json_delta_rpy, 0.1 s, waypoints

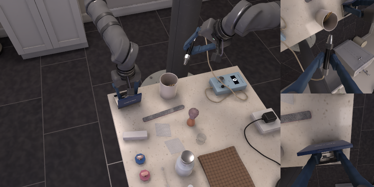R 621 -73 782, 2 -2 -100, 68 -74 3, 35. L 444 118 961, -22 -54 -81, 14 -84 53, 17. Camera 1153 206 1611, -55 -23 -80, -36 93 -2

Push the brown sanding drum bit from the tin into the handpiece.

{"right": {"position": {"x": -0.5, "y": -0.2, "z": -1.7}, "rotation": {"roll": 0.0, "pitch": 0.2, "yaw": 0.0}, "grip": 0.26}, "left": {"position": {"x": 0.2, "y": 0.2, "z": 0.5}, "rotation": {"roll": 0.0, "pitch": 0.1, "yaw": 0.0}, "grip": 0.00}}
